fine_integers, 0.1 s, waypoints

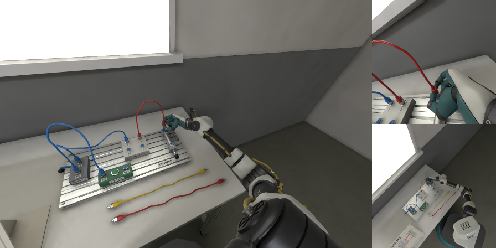R 584 -353 69, 37 80 -48, 92 -40 4, 2, tips 19 35 105, 18 59 108, 7 45 63, -10 43 56, -22 42 51. Base. Head -41 36. Camera 111 -62 565, 55 -53 -65, -65 -76 7
58387,-35312,6936,-19274,-13009,-11747,192,1850,3505,10518,1830,5894,10783,673,4500,6276,-1027,4282,5599,-2212,4201,5068,0,0,0,-7150,6203

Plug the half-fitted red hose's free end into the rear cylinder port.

58218,-35237,5988,-19290,-12997,-11710,0,2114,5698,9217,2381,3598,8993,675,4508,6278,-1063,4208,5598,-2151,4130,5107,4,-54,-3,-7023,6218
